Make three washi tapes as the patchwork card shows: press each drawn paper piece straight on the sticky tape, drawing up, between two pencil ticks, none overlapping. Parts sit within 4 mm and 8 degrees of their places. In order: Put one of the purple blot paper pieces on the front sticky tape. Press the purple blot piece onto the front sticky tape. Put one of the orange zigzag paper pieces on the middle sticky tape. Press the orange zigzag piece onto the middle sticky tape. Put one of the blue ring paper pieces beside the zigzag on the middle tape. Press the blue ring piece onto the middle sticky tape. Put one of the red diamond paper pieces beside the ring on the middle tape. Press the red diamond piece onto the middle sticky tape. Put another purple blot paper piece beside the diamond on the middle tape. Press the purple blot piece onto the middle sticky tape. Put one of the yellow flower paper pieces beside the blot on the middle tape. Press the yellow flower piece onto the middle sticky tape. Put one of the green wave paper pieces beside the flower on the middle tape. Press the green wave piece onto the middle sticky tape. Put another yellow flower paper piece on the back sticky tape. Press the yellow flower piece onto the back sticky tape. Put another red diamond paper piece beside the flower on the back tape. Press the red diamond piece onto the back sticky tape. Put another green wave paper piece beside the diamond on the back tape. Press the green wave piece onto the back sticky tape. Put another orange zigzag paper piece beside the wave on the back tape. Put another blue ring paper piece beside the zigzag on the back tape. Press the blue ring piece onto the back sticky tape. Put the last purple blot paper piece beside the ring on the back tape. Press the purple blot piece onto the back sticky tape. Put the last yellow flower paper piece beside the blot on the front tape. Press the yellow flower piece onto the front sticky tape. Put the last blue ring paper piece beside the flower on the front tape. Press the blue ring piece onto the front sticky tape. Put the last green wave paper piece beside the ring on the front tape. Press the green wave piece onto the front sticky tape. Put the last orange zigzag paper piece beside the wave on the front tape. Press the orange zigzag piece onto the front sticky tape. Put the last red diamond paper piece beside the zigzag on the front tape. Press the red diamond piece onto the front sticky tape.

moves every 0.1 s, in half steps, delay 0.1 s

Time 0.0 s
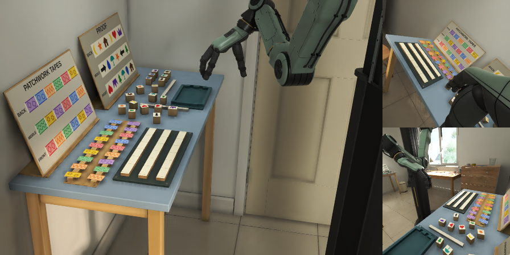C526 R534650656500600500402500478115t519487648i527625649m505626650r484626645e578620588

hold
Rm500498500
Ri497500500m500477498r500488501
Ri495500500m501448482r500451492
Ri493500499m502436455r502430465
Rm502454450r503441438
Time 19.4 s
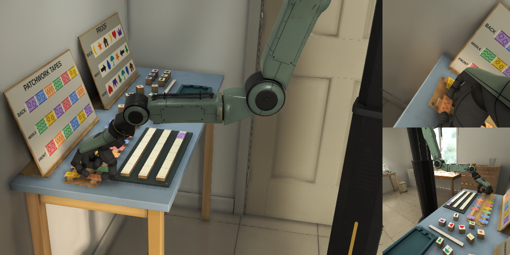C526 R435697556499600500404499527021t522528629i523584630m508553589r487548579e551625550

Rm500500496r500500497
R500500500t501500500m500500496r500500496
R500496500t501502500i500499500r500501497
R500494500
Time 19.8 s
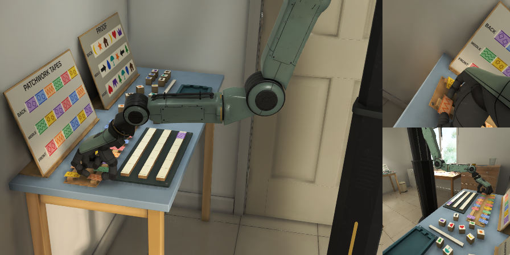C526 R435697556499600500404499527022t522527629i523583630m508553585r487549576e551625550

R505488508500504500500i500498500m500500499
R512480518499512502500t500502499
R526478536498522503500
R540480555497534505500
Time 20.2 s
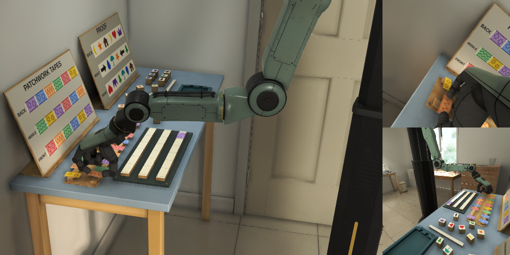C526 R436694558498600500405498531021t523528629i523583631m508553584r486549575e552626550

R555482574497546505500
R565486590496556507500
R575492601495564508500
R581496610495568508500
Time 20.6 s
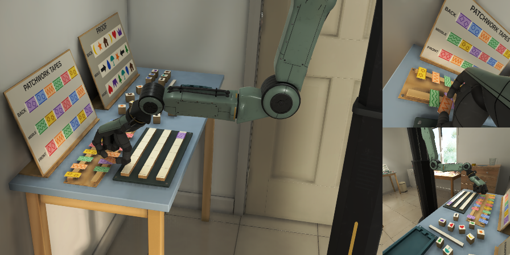C526 R447690574493600498421496561021t523528629i522583631m508553584r486549575e563628551

R585498615496572509500
R585500615497574508500
R582502613496570507500
R578506608496566507500
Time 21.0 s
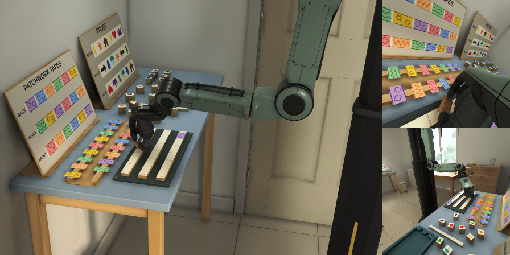C526 R465689598485599499463496593021t523528629i522583631m508553584r486549575e572629551

R569506595498560506500
R559508582498552506500
R545510563498542503500
R529512543499528502500
